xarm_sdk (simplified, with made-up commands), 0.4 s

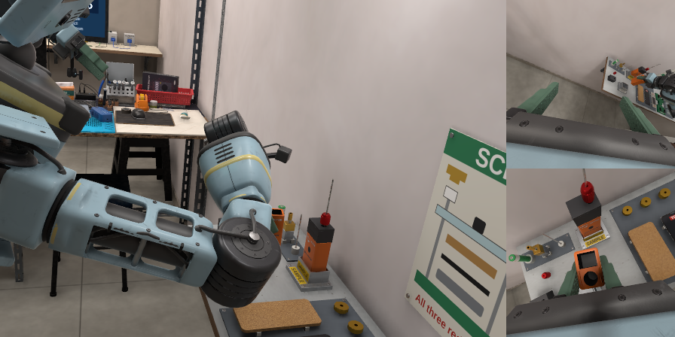R 576 -171 115, 45 -23 -86, -45 -89 0, 34. L 374 357 315, 66 -38 -65, -18 -92 35, 110. Base. Camera 37 -884 552, 52 78 -34, 85 -52 12
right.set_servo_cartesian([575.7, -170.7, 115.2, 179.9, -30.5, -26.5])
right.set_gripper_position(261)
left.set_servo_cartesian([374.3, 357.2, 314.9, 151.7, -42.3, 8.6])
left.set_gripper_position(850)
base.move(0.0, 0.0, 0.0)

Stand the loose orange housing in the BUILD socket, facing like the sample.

right.set_servo_cartesian([580.4, -158.5, 116.8, 180.3, -30.4, -55.6])
right.set_gripper_position(0)
left.set_servo_cartesian([374.2, 357.3, 315.0, 151.6, -42.4, 8.6])
